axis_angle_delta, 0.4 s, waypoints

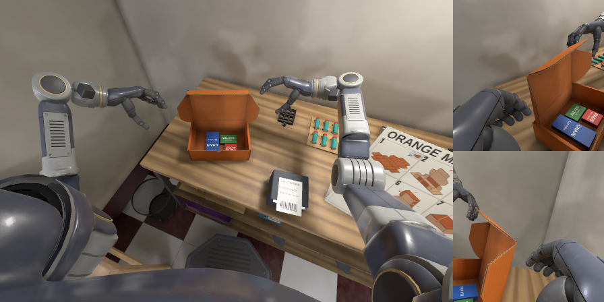R 623 -69 187, -18 65 -74, 44 72 53, 75, tips 15 2 124, 21 92 126, 4 92 126, -13 92 121, -28 94 108. L 466 310 210, -4 -51 -86, -92 35 -17, 75, tips 15 -2 124, 21 -91 126, 4 -92 125, -13 -92 122, -27 -91 108. Base. Head 9 57. Camera 103 12 629, 53 9 -84, 16 -99 0

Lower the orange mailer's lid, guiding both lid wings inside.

right position: 0.4 2.5 0.9; rotation: 0.02 0.92 0.39 7.5; gripper: 7.6; thumb: 0.0 0.0 0.0; index: 0.0 0.1 0.0; middle: 0.0 0.0 0.0; ring: 0.0 0.0 0.0; little: 0.0 0.0 0.0
left position: 10.0 -0.7 -1.1; rotation: -0.52 -0.42 -0.75 28.2; thumb: 0.0 0.0 0.0; index: 0.0 0.0 0.0; middle: 0.0 0.0 0.0; ring: 0.0 0.0 0.0; little: -0.1 -0.2 -0.1
base: 0.0 0.0 0.0
head: -0.1 0.0
